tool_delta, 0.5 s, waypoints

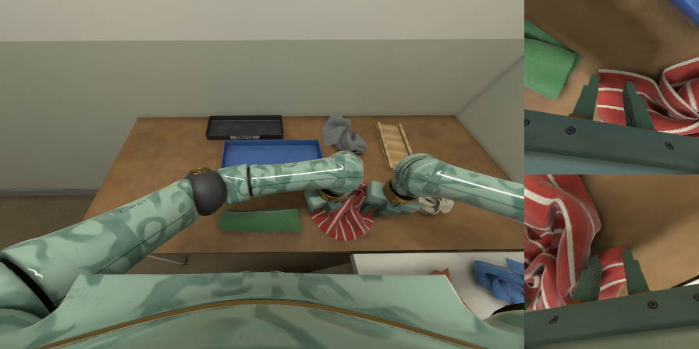R 336 518 190, 1 100 -2, 93 -1 -36, 28. L 169 518 200, 0 100 -1, 94 1 34, 31. Base. Head 0 58. Camera 546, 0 85 53, 100 0 0

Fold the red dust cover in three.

R502495511 L502507512500500500500 B500500500 E500500
